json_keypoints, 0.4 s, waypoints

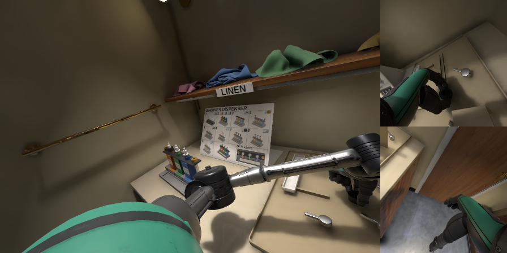R 448 -217 93, 0 0 -100, 100 1 0, 96, tips 15 -12 123, 21 106 124, 4 106 125, -13 107 122, -28 104 102. L 647 240 26, 0 -2 -100, -79 -61 1, 27, tips 15 -26 124, 24 -67 125, 7 -69 125, -10 -40 59, -21 -40 54. Base. Head 67 9. Camera 176 85 440, 32 91 -27, 88 -39 -27
{"right": {"points": [448.3, -217.1, 213.4, 390.2, -217.5, 93.4, 506.2, -216.5, 93.3], "thumb": [15.0, -12.0, 123.1], "index": [21.1, 105.6, 124.2], "middle": [4.0, 106.3, 125.3], "ring": [-12.5, 106.7, 121.6], "little": [-28.1, 104.4, 102.2]}, "left": {"points": [646.3, 241.8, 145.8, 628.2, 225.7, 26.0, 665.2, 253.9, 25.6], "thumb": [14.7, -26.4, 124.2], "index": [24.0, -67.4, 125.1], "middle": [6.6, -68.6, 124.6], "ring": [-9.8, -40.0, 58.9], "little": [-21.3, -39.8, 53.8]}, "base": [0.0, 0.0, 0.000], "head": [1.169, 0.166]}

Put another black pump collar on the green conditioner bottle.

{"right": {"points": [448.1, -217.1, 213.5, 390.0, -217.5, 93.5, 506.0, -216.5, 93.5]}, "left": {"points": [640.1, 246.6, 219.3, 628.2, 234.9, 99.5, 653.2, 254.3, 99.3], "thumb": [16.7, -42.2, 120.0], "index": [22.7, -58.7, 122.7], "middle": [6.3, -60.6, 121.9], "ring": [-9.8, -41.3, 56.6], "little": [-21.6, -41.5, 50.7]}, "base": [0.0, 0.1, 0.000], "head": [1.168, 0.166]}
